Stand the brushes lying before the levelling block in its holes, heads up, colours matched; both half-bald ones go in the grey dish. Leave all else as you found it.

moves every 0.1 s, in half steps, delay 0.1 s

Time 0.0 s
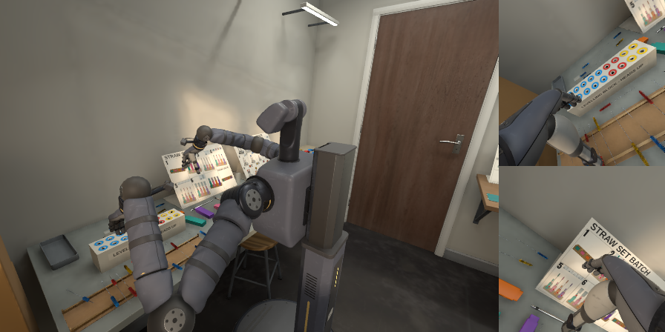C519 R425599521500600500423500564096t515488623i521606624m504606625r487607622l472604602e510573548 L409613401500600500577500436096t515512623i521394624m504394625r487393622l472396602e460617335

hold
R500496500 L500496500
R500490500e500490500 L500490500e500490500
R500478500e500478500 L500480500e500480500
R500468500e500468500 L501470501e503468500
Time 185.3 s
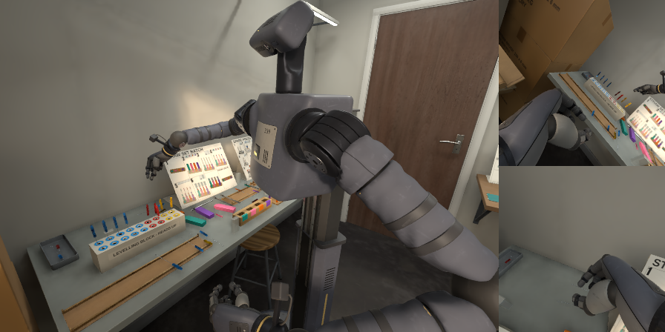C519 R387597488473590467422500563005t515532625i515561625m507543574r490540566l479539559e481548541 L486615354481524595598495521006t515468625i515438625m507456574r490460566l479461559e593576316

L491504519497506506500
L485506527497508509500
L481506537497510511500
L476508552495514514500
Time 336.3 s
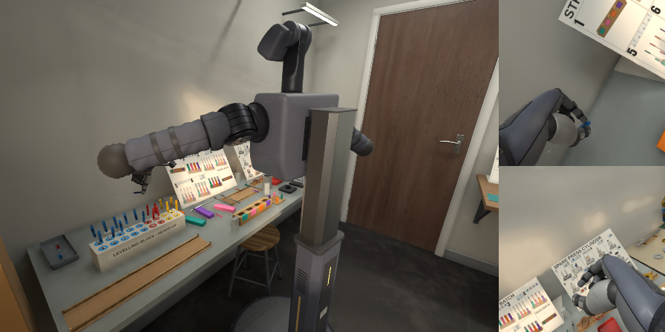C519 R558562606411542483481500598005t515532625i515561625m507543574r490540566l479539559e638568521 L377609483463593494533508406000t515463624i516443626m506456572r490459564l479460557e413545388

L501450443483548544500
L503452448482544549500
L506456450477540550500
L504458452475536553500
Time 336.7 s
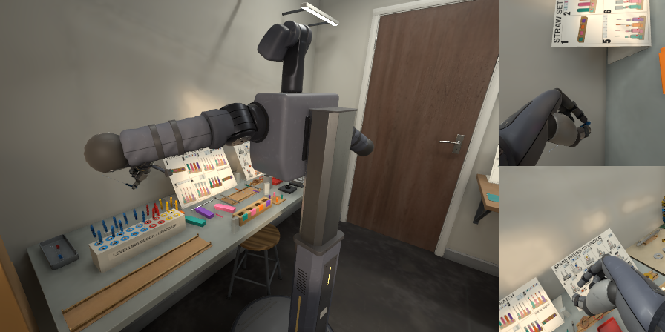C519 R558562606411542483481500598005t515532625i515561625m507543574r490540566l479539559e638568521 L376599473435576498504501400000t515463624i516443626m506456572r490459564l479460557e418537375

L506462453475530556500
L507464457473524557500
L509464459470518557500
L507464460466514559500
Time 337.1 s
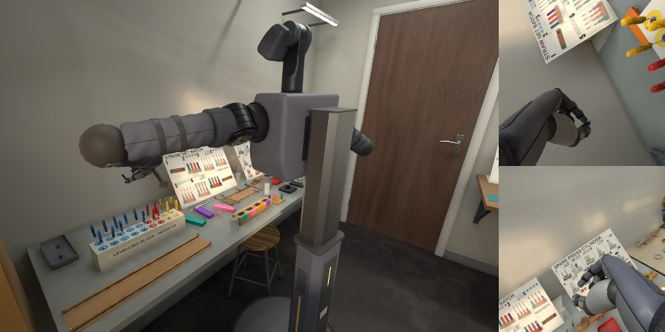C519 R558562606411542483481500598005t515532625i515561625m507543574r490540566l479539559e638568521 L377589463407537501489475404000t515463624i516443626m506456572r490459564l479460557e422531367

L507464460465510560500
L507466463465504560500
L509470464462498558500
L509470467461494556500
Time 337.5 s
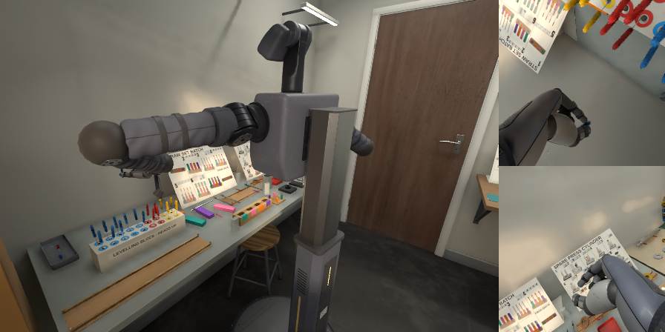C519 R558562606411542483481500598005t515532625i515561625m507543574r490540566l479539559e638568521 L378580455400494499504448415000t515463624i516443626m506456572r490459564l479460557e423530366

L508470469456490555500
L508472469453488552500
L508474471452484548500
L508478471452482545500
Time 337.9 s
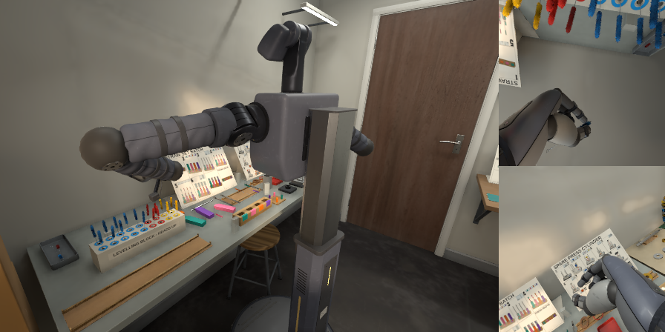C519 R558562606411542483481500598005t515532625i515561625m507543574r490540566l479539559e638568521 L380572448410457499534429439000t515463624i516443626m506456572r490459564l479460557e422535368

L509480473447480541500
L509480473444480538500
L509480476443480534500e492508512
L509482476441480530500
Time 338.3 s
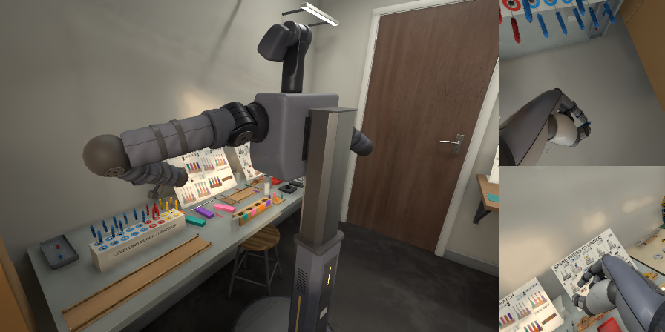C519 R558562606411542483481500598005t515532625i515561625m507543574r490540566l479539559e638568521 L382568443422438508558424471000t515463624i516443626m506456572r490459564l479460557e420538371

L509482476440480526500
L509488476437480520500
L511488477435482519500
L512488478434484515500
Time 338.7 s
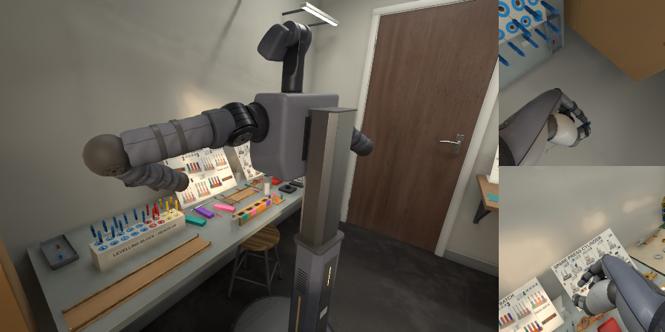C519 R558562606411542483481500598005t515532625i515561625m507543574r490540566l479539559e638568521 L385565439431433528572432514000t515463624i516443626m506456572r490459564l479460557e421538370

L511490480434486509500
L511492480434486506500
L512494481432488502500
L512498484432490496500
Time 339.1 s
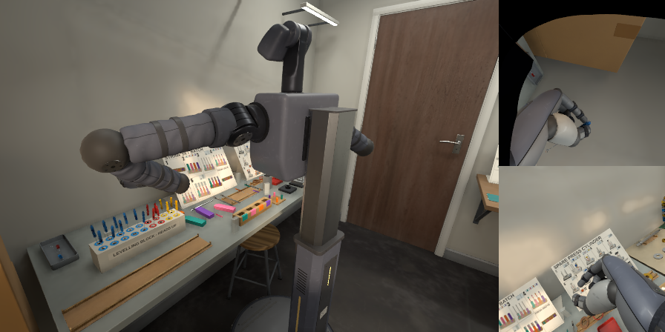C519 R558562606411542483481500598005t515532625i515561625m507543574r490540566l479539559e638568521 L387564436430450551571452551000t515463624i516443626m506456572r490459564l479460557e423533366

L512500484432492493500
L512502484433494492500
L512510487433496486500
L512518490434496482500
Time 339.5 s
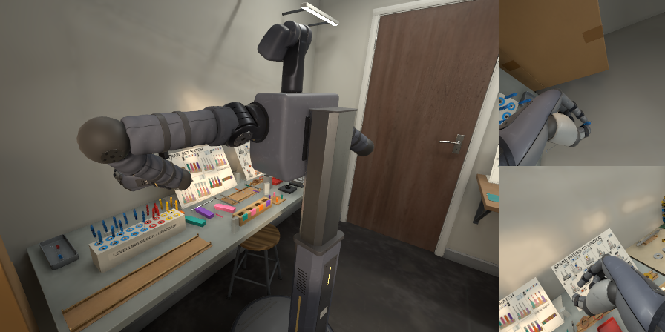C519 R558562606411542483481500598005t515532625i515561625m507543574r490540566l479539559e638568521 L390566433425485565566479572000t515463624i516443626m506456572r490459564l479460557e427526361

L514540488441498480500
L514564488451498482500
L510588493471500489500
L504598496490500496500
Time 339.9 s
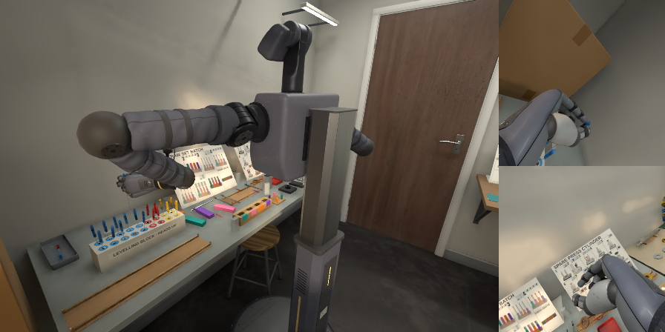C519 R558562606411542483481500598005t515532625i515561625m507543574r490540566l479539559e638568521 L393580431425517563564498577000t515463624i516443626m506456572r490459564l479460557e426527362

L503584497
L501556499
L503528500
hold
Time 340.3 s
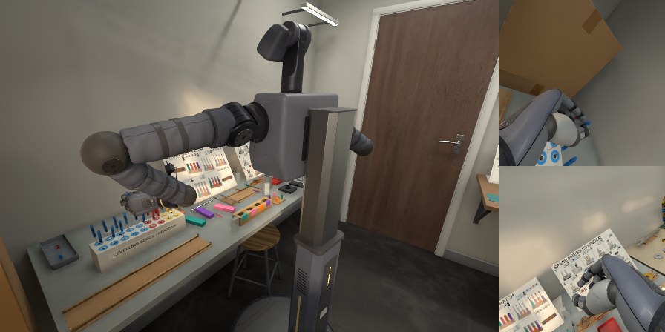C519 R558562606411542483481500598005t515532625i515561625m507543574r490540566l479539559e638568521 L393593431425517563564498577000t515463624i516443626m506456572r490459564l479460557e423536366

hold
hold
hold
hold
L500516500503500500500
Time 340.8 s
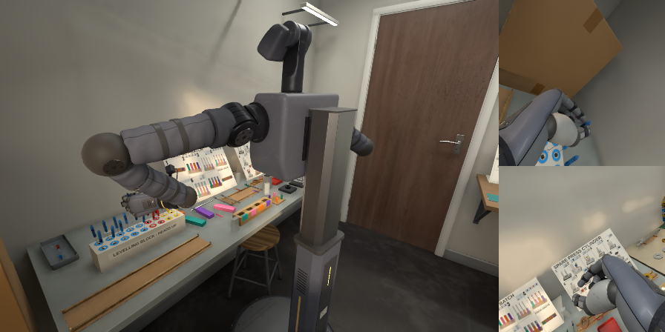C519 R558562606411542483481500598005t515532625i515561625m507543574r490540566l479539559e638568521 L393593431425517563564498577000t515463624i516443626m506456572r490459564l479460557e423536366

L500530500504500501500
L500530500504500501500
L499522499
L499514499
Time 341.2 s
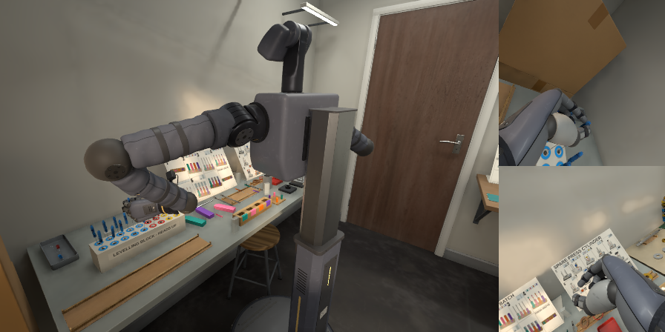C519 R558562606411542483481500598005t515532625i515561625m507543574r490540566l479539559e638568521 L393599431424515564564496577000t515463624i516443626m506456572r490459564l479460557e422540369

L501510499
L503508500
L500512500
L500522500
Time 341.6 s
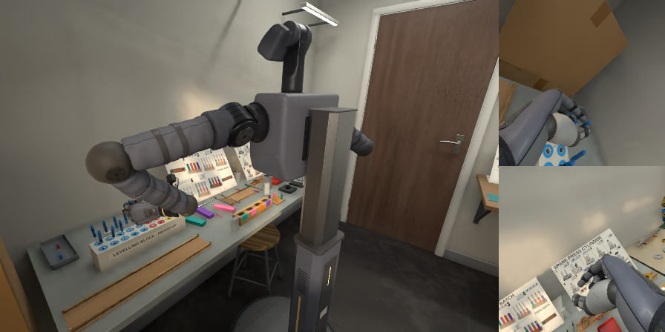C519 R558562606411542483481500598005t515532625i515561625m507543574r490540566l479539559e638568521 L393601431424515564564496577000t515463624i516443626m506456572r490459564l479460557e422542369

L500532500e492518517
L500538500
L499542501
L500544500
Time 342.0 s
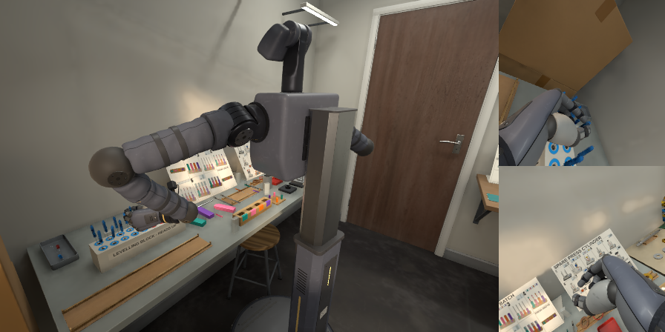C519 R558562606411542483481500598005t515532625i515561625m507543574r490540566l479539559e638568521 L393609431424515564564496577000t515463624i516443626m506456572r490459564l479460557e421547373

L500538500
L501526499
L500516500
hold
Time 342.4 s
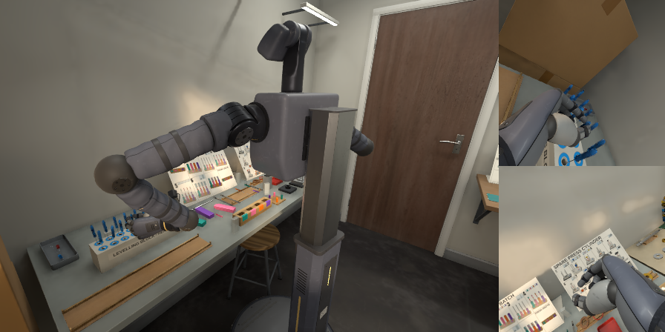C519 R558562606411542483481500598005t515532625i515561625m507543574r490540566l479539559e638568521 L393615430424515564564496577000t515463624i516443626m506456572r490459564l479460557e421552376

L500502500
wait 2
Lt501498500i500502500
Lt501500500i500501500
Lt500502500i500499500
